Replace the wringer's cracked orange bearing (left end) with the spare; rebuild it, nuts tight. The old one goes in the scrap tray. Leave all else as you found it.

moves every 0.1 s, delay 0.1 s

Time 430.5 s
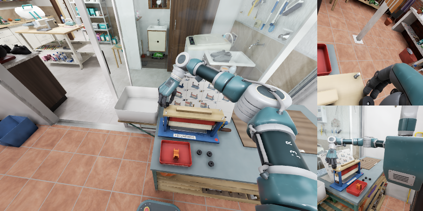C546 R513605356498600500436499423029t515525624i524568625m507569625r490541566l479539559e562554308

R499500498501449498500
R499500498501455497500
R500500499502454497500e459465500
R500499500502449498500e464465498
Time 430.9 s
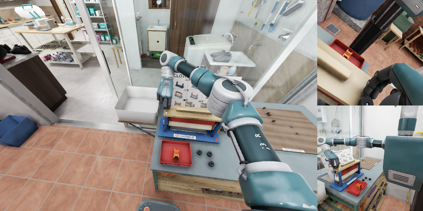C546 R513605356499600500501500400029t515525624i524568625m507569625r490541566l479539559e545548311

R500498499501457499500
R500499498500477499500
R501500499500493499500
hold
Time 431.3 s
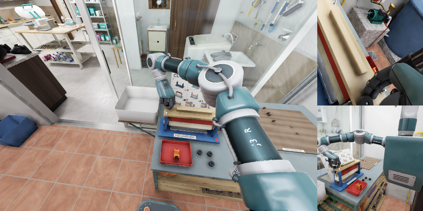C546 R513604356500600501547501412029t515525624i524568625m507569625r490541566l479539559e541542310

hold
R499499499t500505500i500495500m500495500
R500499499500501500500
R500499499500503500500t500505500i500495500m500495500
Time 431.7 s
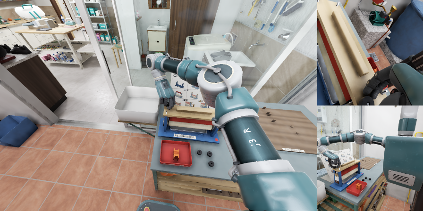C546 R513604357500600500547500412025t515527624i524566626m507566625r490541566l479539559e540542310

R501500499500504500500t500499500i500494500m500495500
R500500499500507500500t500499500m500495500
R500500499500512500500t501505499i500498499m499498499e497503500
R500500500500521500500t502516496i499496498m499495497r500500498l500501498
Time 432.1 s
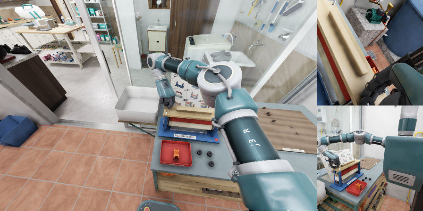C546 R513604357500600500540500408021t515526625i524562626m507562626r490541566l479539559e540543311

R499500500501530500500t503525493i498492497m499492496r500500497l501500497
R500500499500542500500t503524492i498490496m500489495e523517501
R500499498500550501500t503519494m500490496r500500497l501501498
R501499498500555501500t502514495i498492497m500492496r500500497l501501498
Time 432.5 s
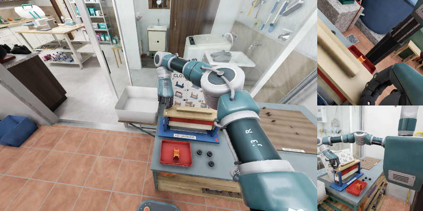C546 R513605357500600501493501400017t514531624i524562625m506563625r490540563l479539557e549548311

R500499499500556500500t503516495i498491497m499490496l500500498
R500498499500556500500t503519494i498490497r500500497l500500498
R499498500500555501500t504521493i498488496m499488495l500500498e556495481
R500498500500555501500r500501497l500501498e553488477
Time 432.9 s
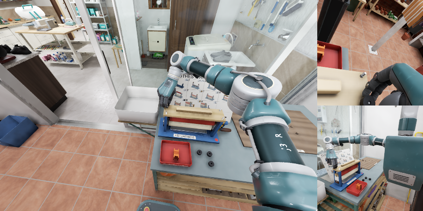C546 R513605357501600501424501435018t515531624i524563625m506564625r490540560l479540554e572548305

R499497500500556501500t503520493l500501498
R499497500501556501500r500501498e541476473
R500498500501555501500
R500497500501550500500e514459480
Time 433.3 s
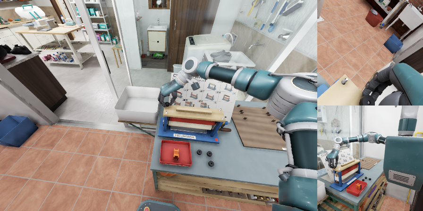C546 R513605357500600500400500508017t516531624i524563625m506563625r490541557l478541552e588538295

R499498500501545500500t501520493r500501499l500501499
R499498500501538500500e480443490
R499498500501528500500
R499498500500520500500
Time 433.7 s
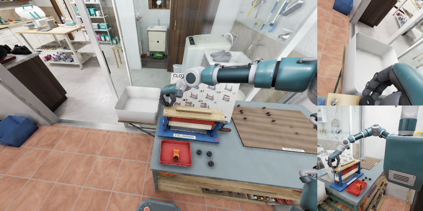C546 R513605357500600500422500563017t516531624i524563625m506562625r490542556l478542551e582517291

R500498500500517500500
R500499500500517499500e465468497
R500499499500517499500e473478497
R500499499500516499500e485489498
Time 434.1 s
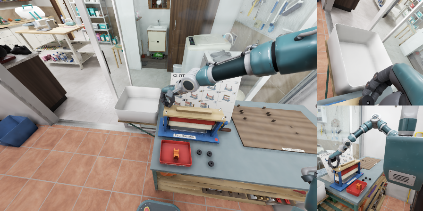C546 R513605357500600500440500580017t515530624i524563625m506562625r490542556l478542551e570505290

R500499499500518500500e494497500
R500499499500522500500e504506503
R500499499500525500500e513515506
R500499499500528500500e516522509
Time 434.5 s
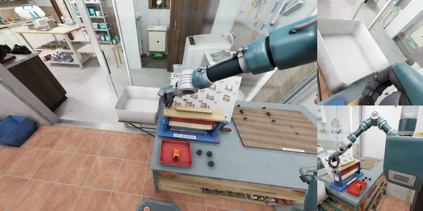C546 R513605357500600500464500593017t515530624i524563625m506562625r490542556l478542551e571506290

R500499500500529499500e513526512
R500499500500530499500e507528514
R500499500500530500500e501525514
R500499500500530500500
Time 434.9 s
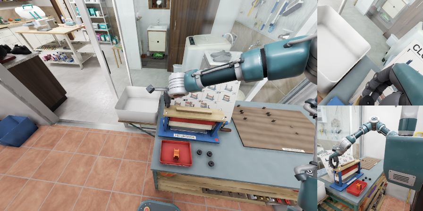C546 R513605357500600500505500600017t515530624i524563625m506562625r490542556l478542551e575517295

R500499499500530500500
R500499499500530499500t501522492m500491496r500501499
R501499499499530499500e482513513
R501499499499530499500e488522514
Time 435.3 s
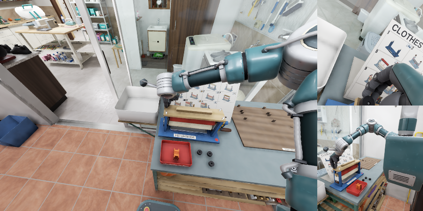C546 R513605357500600501545499589017t513530624i524561625m506563625r490543556l478542551e567520300

R502499499499527500500t505522493i498491497e489522513
R502499498500520500500
R502499497500514500500t508522493m499489496
R502499497499511499500
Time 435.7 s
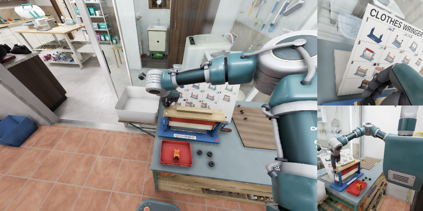C546 R513605357499600502572499570017t510530624i523560625m507563625r490543556l478542551e564526303

R502500497499510499500
R502500497499510500500t509523492m499489495
R502500497499510500500
R502500497499510500500
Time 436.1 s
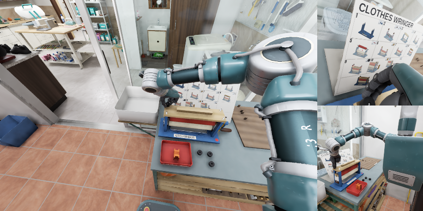C546 R513605357500600501581499559017t511530624i523560625m507563625r490543556l478542551e561527304

R501500497499511500500
R501500497499511500500t510523492
R501500497499510500500
R502500497499510500500
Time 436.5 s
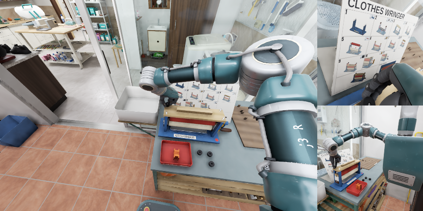C546 R513605357500600501589500546017t511530624i523559625m507563625r490543556l478542551e558528305

R500499498500497500500
hold
Rt510522492m499488494
hold
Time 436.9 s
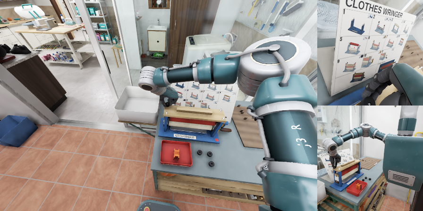C546 R513605357500600502588499548017t513530624i523560625m507563625r490543556l478542551e558528305

hold
R501499498500501500500
R501499498500503500500
R500499498499506500500
R500499498499510500500
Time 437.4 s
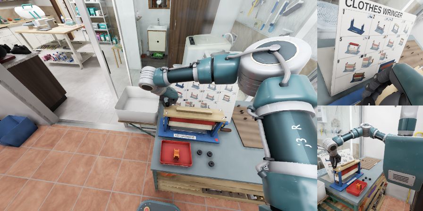C546 R513605357500600502589499545016t514530624i523560625m507563625r490543556l478542551e558529305

R500500498499518500500
R500500498499527500500
R500500498499531500500e480509505
R500500497499531501500
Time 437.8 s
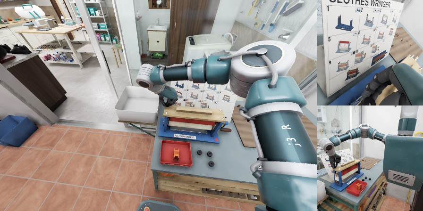C546 R513605357500600502598500519016t513530624i523559624m507564625r490543556l478542551e552532307

R500500497499531501500t511522493i499494498m499486495
R500500497499531501500
R500499497499531500500t514522492m499486494e489525506
R499500497499529500500e492531506
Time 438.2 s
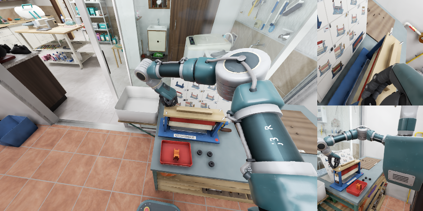C546 R513605357500600502597501476016t510531624i524558624m507565625r490543556l478542551e547538309

R500500496499523501500
R498500495499516501500t504520494i499496499m499483493e493508501
R496499494500511501500t495509498i499497499m499483493e492500501
R493499496500509501500t492508498i499495499m499491497e490500501
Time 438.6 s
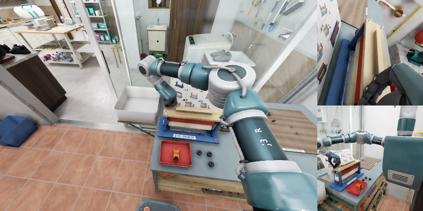C546 R514605357500600501586500449000t526546619i523556624m507559623r490543556l478542551e545543310

R492500498499509501500t492508496i499492497m499491497e488498500
R492501497499510501500t493509496e484491500
R492501496499511501500t493509496m499490496e477478496
R492501496499513501500e471475494
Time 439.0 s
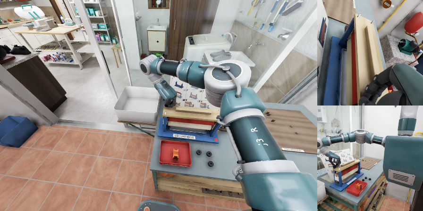C546 R514605357501600502578500437000t524545620i523555624m507559624r490543556l478542551e540538309

R491501497500515502500e469481495
R491501497500514502500t494510496e474489495
R491501497500508502500i499492497m499488495e483497497
hold
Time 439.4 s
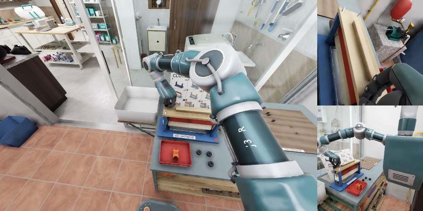C546 R514604357501600501564500423000t524545621i523555624m506560625r490543556l478542551e531531307

hold
hold
R498500499500500500500
hold
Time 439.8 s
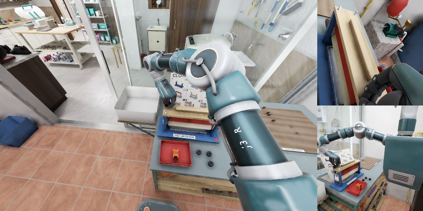C546 R515604357501600501563500422000t523545621i523555624m506559625r490543556l478542551e530531307

Rt495511495
hold
R495500499
R499500499500500500500
hold
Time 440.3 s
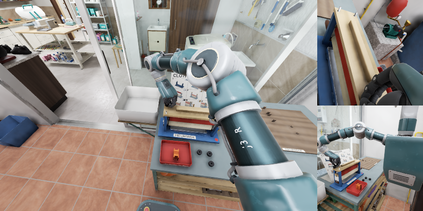C546 R516604358502600501563500422000t522545621i524555624m506558625r490543556l478542551e531531307

Ri498492497
Rm500491496
Rt496509496
R499500499500500500500i499492497
Rt496508495
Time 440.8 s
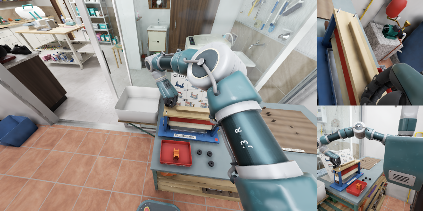C546 R517604357503600501563499422000t521546620i523556624m506555624r490543556l478542551e532531308

hold
hold
R491500500501493504500e503500500
R485501499501486504500t498501499i499496499m500496498r500500501l500499501e502501501
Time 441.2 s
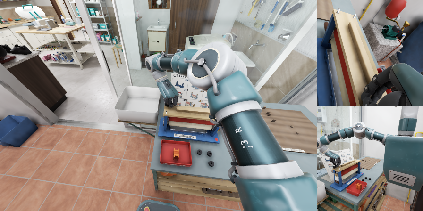C546 R517604357503600501563498422000t518548618i524555624m506554624r490543556l478542551e533530308

R485501499501476503500t497488503i500505501m500504500r500499504l501498503e506499500
R487501499500467501500t495475505i501513502m500512501r500498508l501498504e512501501
R488500498500457501500t494471506i501514501m500514501r500498505l501498507e524501501
R490500498500450501500t492466508i500510500e532502501
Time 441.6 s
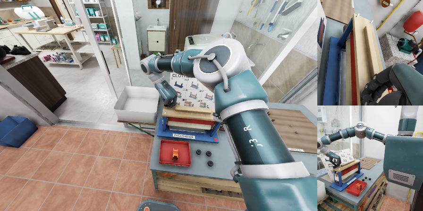C546 R515605357501600501587500450000t521551615i524564626m506561624r490541561l479540554e538530308

R489499499501446501500t490461510i499504500r500500502e532496498
R487500498501446501500t489458509l500500502e528487494
R485500496500445501500t489456508i500499500e528486492
R484501494499445500500t490455507r500500502e537495492
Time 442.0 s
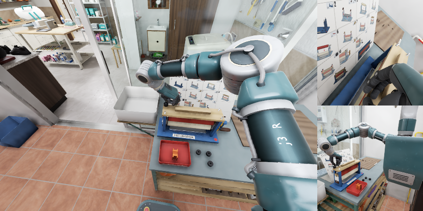C546 R515604358501600503598499520009t519546617i524571626m506569625r490541564l479539559e551525305

R485501493499445500500t491453506e541500491
R485501490499445500500t492451506e542497487
R486502488499444500500t494450505i500499499r500500501e542497484
R487502487499444500500t496450505e544501483
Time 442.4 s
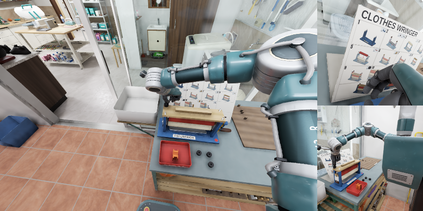C546 R514603359501600503559497581010t514544618i524570626m506569625r490541565l479539559e568523298

R489504486498444500500t498450505e544506482
R491506486498446500500t501451505e540510483
R494507487499451500500t504452504e532512485
R495508488499456500500t508454503e524511489
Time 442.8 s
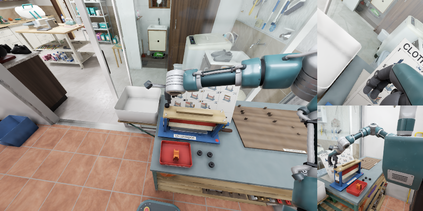C546 R514602359501600503488498599018t507536621i524569625m506569625r490541566l479539559e584525291

R495506491500460500500t513472500
R498500501501464501500t503517500
R499502503500466501500t499528500
R499501502500467501500t498526500e515539501
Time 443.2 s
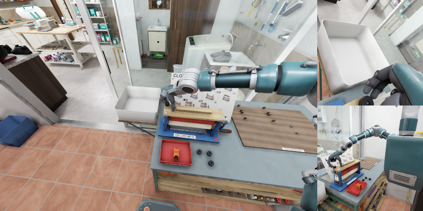C546 R513604358500600501438499578050t517505625i524569625m506569625r490541566l479539559e591530292

R498499500501465500500t499514499e513554504
R499499498501463500500t500506500e507562506
R500499498501467500500e499552507
R499501499500481500500
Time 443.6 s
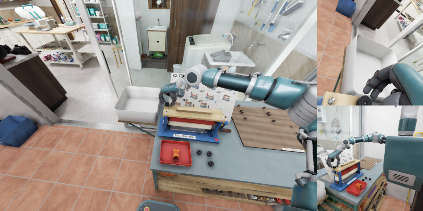C546 R513605357500600501408499539030t515524624i524569625m506569625r490541566l479539559e593553293

R498500499
R498499499501499500500
hold
hold
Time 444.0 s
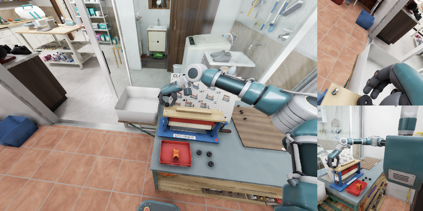C546 R513605357499600502404499528029t515525625i524569625m506569625r490541566l479539559e593555294

hold
hold
R498499500
R498499500
hold
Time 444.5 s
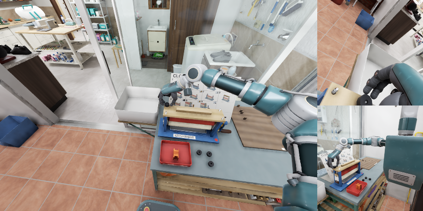C546 R513605358499600502404499529029t515525625i524569625m506569625r490541566l479539559e593555294

R498500499
hold
Rt500502500i499499500m500499500
R498500498t500505500i499496500m500496500
R498501497499501499500
R498502497499502499500t500505500i500496500m500496500
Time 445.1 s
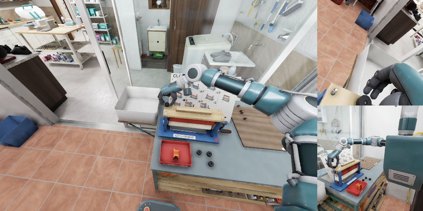C546 R512605357499600502404499529025t515527625i523567625m506567625r490541566l479539559e593554294

R497502497499503500500t500499499i500496500m500496500
R497501497499506500500i500496500m500496500
R498501498499510500500i500496500m500496500
R499500498500519500500t501500500i500495500m500496500
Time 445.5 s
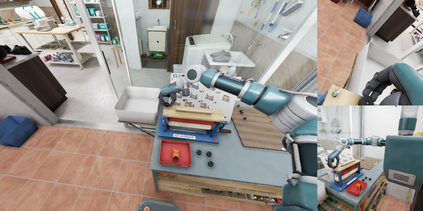C546 R512606357500600500406500535022t514526624i523563625m506562625r490541566l479539559e593554293

R499499498500528500500t501502500i500499500m500499500
R499499498500532500500t501511498i499497499m500496498r500500499l500500499
R499500499500532499500t502519495i499493497m500491496r500500497l501500497e500481498
R499500499500532499500t503521493i498490496m499488494
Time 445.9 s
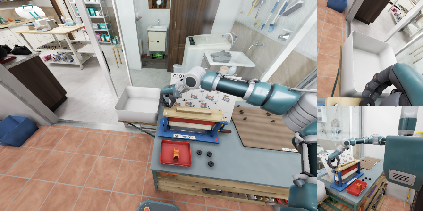C546 R512606357500600500427500568019t514528624i523561625m506563626r490541565l479539559e595547292

R499500500500532500500r500500497
R499500500500532500500t506520494i498490497m499486494r499500497l501500497e491492506
R500500500500531500500t509520494
R500500500500525500500t511520494r500500497
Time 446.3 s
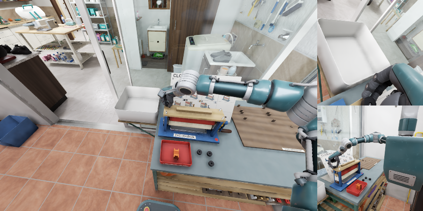C546 R512606357500600500463500593016t509530623i524559625m506562625r490540561l479539555e592543294

R499500499500518500500t512521494r500501497l500500498
R500500499499513500500
R500500499499511499500t514522493r500501497l500501498
R501500499500511499500e491496505
